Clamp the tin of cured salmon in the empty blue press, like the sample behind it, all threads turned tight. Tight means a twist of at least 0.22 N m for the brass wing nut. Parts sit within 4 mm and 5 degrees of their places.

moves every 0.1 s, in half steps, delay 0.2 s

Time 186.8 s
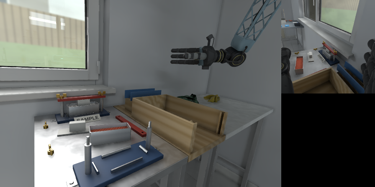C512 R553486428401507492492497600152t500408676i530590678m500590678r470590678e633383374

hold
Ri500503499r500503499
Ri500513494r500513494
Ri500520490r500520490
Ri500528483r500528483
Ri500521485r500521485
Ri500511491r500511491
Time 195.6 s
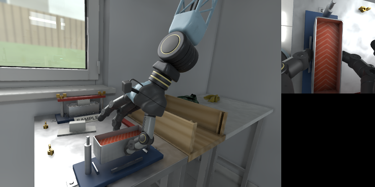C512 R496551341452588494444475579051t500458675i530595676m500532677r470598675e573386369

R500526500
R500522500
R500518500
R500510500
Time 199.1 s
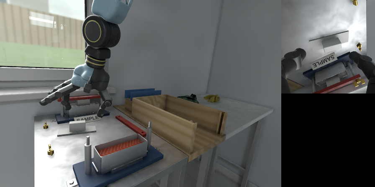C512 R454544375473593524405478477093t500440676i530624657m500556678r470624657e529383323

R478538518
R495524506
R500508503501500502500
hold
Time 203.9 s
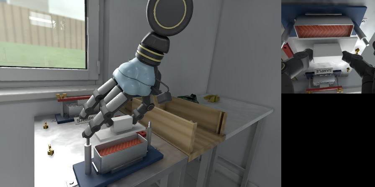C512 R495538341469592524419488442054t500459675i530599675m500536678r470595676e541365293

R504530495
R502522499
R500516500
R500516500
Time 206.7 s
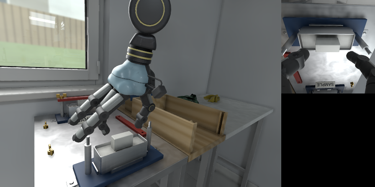C512 R496540340485598512418495443080t500447676i530623658m500550678r470623658e545365311

R500484500490500490500
hold
R499500498
hold
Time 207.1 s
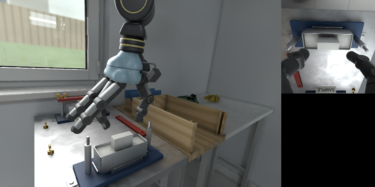C512 R496536340494600505418498443080t500448676i530625657m500550678r470625657e552365321

hold
Rt500496501m500504501
Rt500484504m500516503
Rt500471503m500529502
Rt500469500m500532499
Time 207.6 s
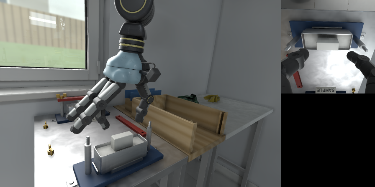C512 R496536339494600505418498443084t500446676i530625657m500553679r470625657e552365321

Rt500474497m500524497
Rt500485497
Rt500492498
hold
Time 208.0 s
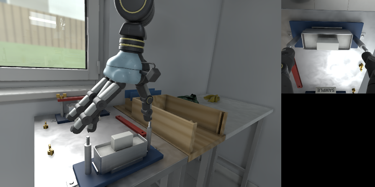C512 R496536339494600505418498443152t500412678i530625657m500587679r470625657e552365321

Rt500500499m500499500
R499496513499500498500t500504500m500496500
R498494531t500507500m500492500
R494490561498498497500t500509500m500490500
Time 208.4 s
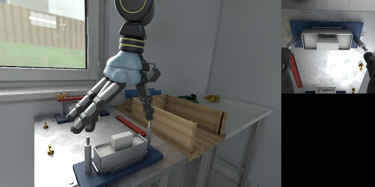C512 R496536339494600505418498443152t500408676i530625657m500590678r470625657e552365321

R492488582498496497500t500510499m500490499
R490488600498496497500t500509499m500490499
R490494607498498497500t500507499m500490499
R488500611498498497500t500506500m500495500
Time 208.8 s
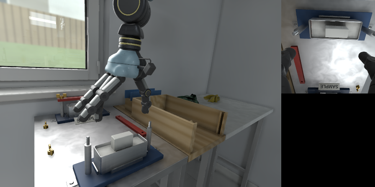C512 R495534352496600503419499442133t500420676i530625657m500576678r470625657e554366329

R488508611498498497500t500507500m500495501
R487518610499498498500t500508500m500496501
R489530606499498498500t500501501i500499501m500489501
R491548597499498498500t500497500i500501500m500500499
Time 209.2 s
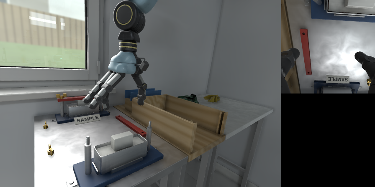C512 R492534375499600501420500441117t500428676i530625657m500568678r470625657e557372342

R493564586499498498500t500499499m500501499
R495580565t500504499
R495586545500498500500t500510501i500497502m500486501r500498501
R497576524t500504500i500500499m500500501r500500499
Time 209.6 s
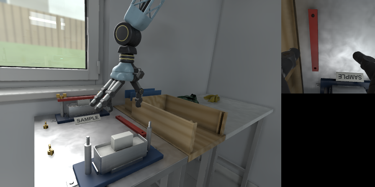C512 R491544394500600499420500440114t500428676i530625657m500565678r470625657e555384356

R499556508t500501500i500502498m500503500r500501499
R500530500
hold
hold
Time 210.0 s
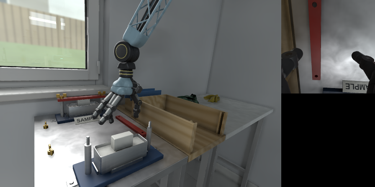C512 R490558399500600499421500439108t500433676i530621661m500564679r470625657e550396364

R500500500
hold
hold
hold
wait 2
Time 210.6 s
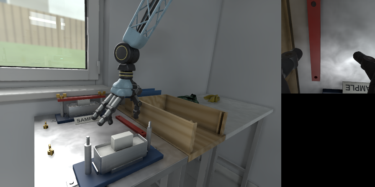C512 R490559398500600499421500439110t500432676i530622659m500566678r470625657e549397364

hold
R499510498
R496522498502498499500
R496534498
R495532496
R491520491
R484508484
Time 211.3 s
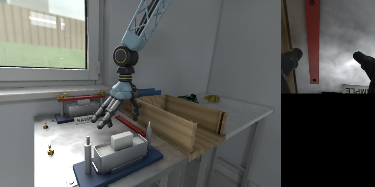C512 R490563398501600500421501438110t500432676i530623659m500566678r470625657e547400365

R475500479
R471500476
R472500478
R477498482
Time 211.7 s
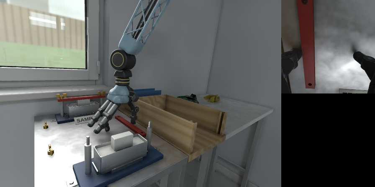C512 R487566396501600500421501438111t500432676i530623659m500566678r470625657e544402364

R491488494
R506478505
R513470511
R510470507
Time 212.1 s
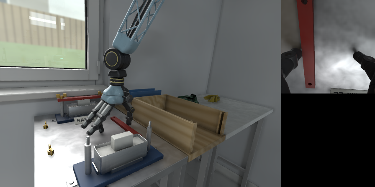C512 R482565392501600500421501438111t500432676i530623659m500566678r470625657e541402361

R504482502
R500492500
R500500500
hold
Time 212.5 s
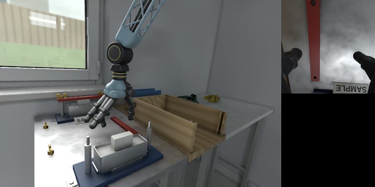C512 R484560394500600500421500438111t500432676i530623659m500566678r470625657e544398361

hold
R504500502t500504500i500502498m500497500
R505500504498500501500t500508500m500493500
R509500506t500511500m500490500
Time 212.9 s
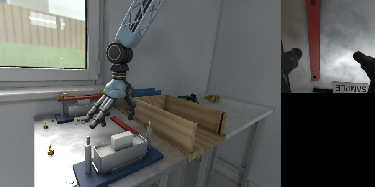C512 R484560394501600500421501438111t500432676i530623659m500566678r470625657e544398361

R510502507497502502500t500510500m500489500
R514504510m500489500
R515506511498500504500t500505500m500488497
R516506513t500505500m500488492
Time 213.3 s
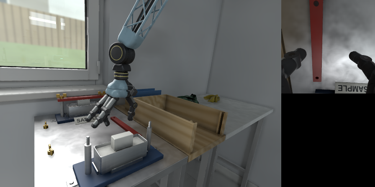C512 R486560395500600499421499439089t500442676i530622660m500555678r470625657e546398363

R516508513498500504500t500507500m500488488
R513510511t500508497m500490486
R511512509t500510492m500491490
R510512507498500501500t500511487m500497494
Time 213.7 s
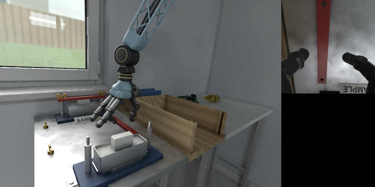C512 R489561397497600497421496439067t500448676i530622660m500538668r470625657e550399366

R508512504t500511484m500497498
R504510502t500510488
R500508500t500507500i500502498m500492498r500498502
Rt500494506i500503497m500499500r500500499
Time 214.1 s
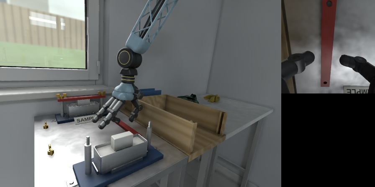C512 R491564399497600496421495439048t500461664i530622660m500532660r470625657e551400369

R501502502t500496501
Rt500500496m500503501r500500499
R500500500t500504495
Rt500503499i500503497m500495498r500504497
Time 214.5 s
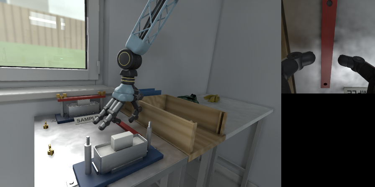C512 R491565399497600496421495439044t500463661i530621661m500530660r470621660e551401369

R500504500t500500499i500504496m500499500r500505495
R500512500t500502499m500496500
R499522498t500505499m500496501
R499526498t500506500
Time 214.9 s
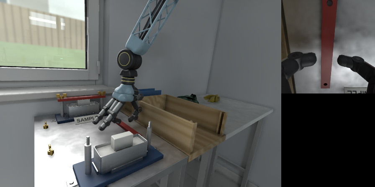C512 R491565399497600496421495439040t500465658i530620661m500528659r470623659e551401369

R500524500t500506500m500495500
R500520500m500495500
R500514500t500504500m500495500
Rm500495500
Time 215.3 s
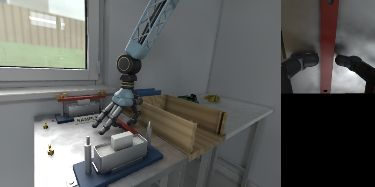C512 R491570399497600496421495439029t500471658i530620661m500523660r470624657e549405370

Rt500503500m500501500
Rt500499500i500504496m500498499r500500501
Rt500503499i500502499m500493497r500497503
Rt500505498i500498502m500487494r500493506
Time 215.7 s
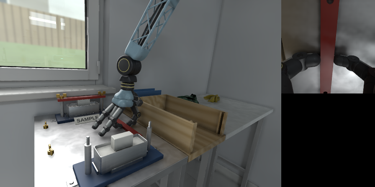C512 R491571399497600497421496439024t500474657i530620661m500521660r470625656e549406371

Rt500507498i500494505m500487494r500493506
Rt500508498i500492506m500487494r500492506
Ri500492506r500492506
Ri500494504m500487494r500492506
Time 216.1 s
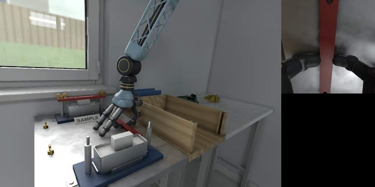C512 R491571399497600497421496439021t500474657i530618663m500518659r470619661e548406371

Ri500493505r500492505
R499500498t500508497i500493505r500492505
R502484499r500492505
R500462497500496500500i500497502r500492505
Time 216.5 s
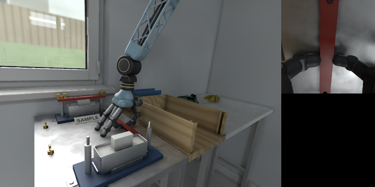C512 R490571399497600496421495439020t500474657i530612667m500518660r470612667e549406371

R499434491500480500500r500492505
R496418481500460500500r500492504
R493422473500444500500
R494438467500436500500
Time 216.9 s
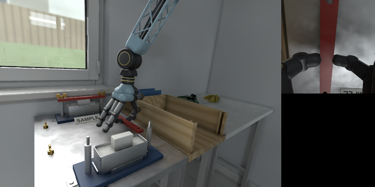C512 R490562397496600496427495432020t500474657i530606671m500518660r470602673e552401370

R493456463500434500500r500496502
R493462463500432500500
R494468457499432498500
R494470457500434500500
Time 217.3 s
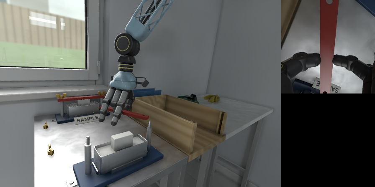C512 R489551392498600495458495409020t500474657i530606672m500518660r470597675e559393368

R494474453500434500500
R496476449500434500500
R494478443500432500500
R495478435500434500500
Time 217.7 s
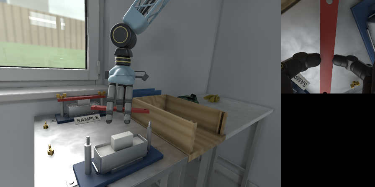C512 R488545383500600495505495400020t500474657i530606672m500518660r470595676e562390368

R497478416500442500500
R500478400500456500500
R506482391500474500500
R514488392
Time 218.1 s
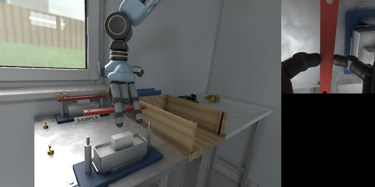C512 R487541367502600497552496415020t500474657i530606672m500518660r470595677e563387365

R520494417
R519496444
R513498474
R506500491497500500500
